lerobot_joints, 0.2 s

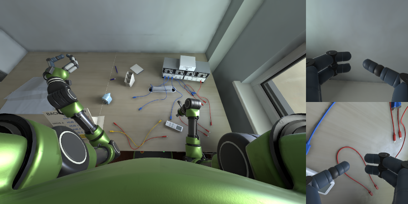R joints 5 -12 118 16 -106 61, 425 -263 861, 32 -34 -88, 36 -82 45, 25, tips 0 -21 130, 12 21 131, -12 21 131. L joints 35 0 140 0 -41 -90, 543 433 1312, 99 -10 13, 8 99 11, 20, tips 0 19 130, 12 -18 131, -12 -18 130. Torso joints 668. Base. Head 0 62. Camera 97 0 1655, 47 0 -88, 0 -100 0
{"right_j1.pos": 4.6, "right_j2.pos": -12.0, "right_j3.pos": 117.6, "right_j4.pos": 15.9, "right_j5.pos": -105.6, "right_j6.pos": 60.8, "right_grip.pos": 20, "right_thumb_x.pos": 0.0, "right_thumb_y.pos": -21.4, "right_thumb_z.pos": 129.5, "right_index_x.pos": 11.5, "right_index_y.pos": 20.8, "right_index_z.pos": 130.5, "right_middle_x.pos": -11.5, "right_middle_y.pos": 20.7, "right_middle_z.pos": 131.0, "left_j1.pos": 34.9, "left_j2.pos": 0.3, "left_j3.pos": 140.3, "left_j4.pos": 0.3, "left_j5.pos": -40.8, "left_j6.pos": -90.5, "left_grip.pos": 16, "left_thumb_x.pos": 0.0, "left_thumb_y.pos": 18.8, "left_thumb_z.pos": 129.7, "left_index_x.pos": 11.5, "left_index_y.pos": -18.3, "left_index_z.pos": 130.9, "left_middle_x.pos": -11.5, "left_middle_y.pos": -17.7, "left_middle_z.pos": 130.2, "t1.pos": 668.2, "forward.pos": 0.0, "left.pos": 0.0, "turn_left.pos": 0.0, "pan.pos": 0.0, "tilt.pos": 61.9}

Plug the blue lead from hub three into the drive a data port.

{"right_j1.pos": 3.6, "right_j2.pos": -9.7, "right_j3.pos": 111.0, "right_j4.pos": 27.6, "right_j5.pos": -101.6, "right_j6.pos": 80.2, "right_grip.pos": 20, "right_thumb_x.pos": 0.0, "right_thumb_y.pos": -22.0, "right_thumb_z.pos": 129.5, "right_index_x.pos": 11.5, "right_index_y.pos": 20.8, "right_index_z.pos": 130.5, "right_middle_x.pos": -11.5, "right_middle_y.pos": 20.7, "right_middle_z.pos": 131.0, "left_j1.pos": 34.9, "left_j2.pos": 0.3, "left_j3.pos": 140.3, "left_j4.pos": 0.4, "left_j5.pos": -40.7, "left_j6.pos": -90.5, "left_grip.pos": 16, "left_thumb_x.pos": 0.0, "left_thumb_y.pos": 18.8, "left_thumb_z.pos": 129.7, "left_index_x.pos": 11.5, "left_index_y.pos": -18.3, "left_index_z.pos": 130.9, "left_middle_x.pos": -11.5, "left_middle_y.pos": -17.8, "left_middle_z.pos": 130.1, "t1.pos": 668.2, "forward.pos": 0.0, "left.pos": 0.0, "turn_left.pos": 0.0, "pan.pos": -0.1, "tilt.pos": 61.9}
